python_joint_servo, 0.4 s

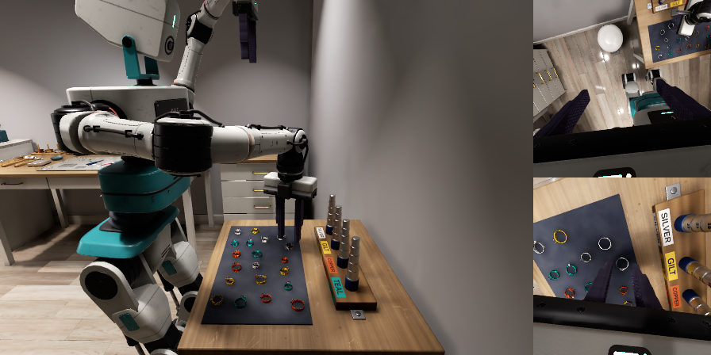R joints 89 28 -97 91 90 -83 -8, 486 -115 40, 0 0 -100, 94 -33 0, 36. L joints 168 20 -130 70 155 -115 38, 340 180 514, 0 0 -100, 0 -100 0, 128. Torso joints 361. Base. Camera 511 -769 420, -12 94 -31, 99 12 -2
right.servo_j([1.562, 0.494, -1.696, 1.585, 1.566, -1.442, -0.144])
right.gripper.move(0.036)
left.servo_j([2.925, 0.357, -2.272, 1.223, 2.704, -2.011, 0.661])
left.gripper.move(0.128)
torso.move(0.361)
base.move(0.000, 0.000, 0.000)

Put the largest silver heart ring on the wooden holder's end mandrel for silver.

right.servo_j([1.522, 0.490, -1.714, 1.579, 1.523, -1.403, -0.150])
